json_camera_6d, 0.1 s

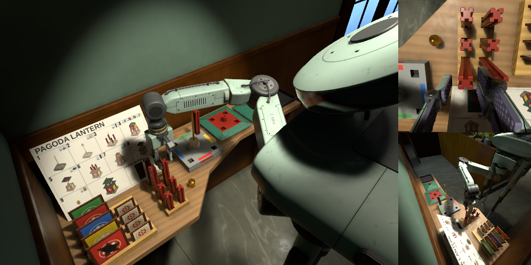R -131 101 996, 4 76 65, -80 42 -43, 38. Base. Camera 889, -4 -75 -66
{"arm": {"position": [-0.131, 0.101, 0.996], "rotation": [0.604, 0.501, -0.619, -0.795, 0.422, -0.434], "gripper": 0.038}, "base": [0.000, 0.000, 0.000]}

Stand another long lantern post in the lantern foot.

{"arm": {"position": [-0.131, 0.110, 1.003], "rotation": [0.604, 0.502, -0.619, -0.796, 0.416, -0.440], "gripper": 0.010}, "base": [0.000, 0.000, 0.000]}
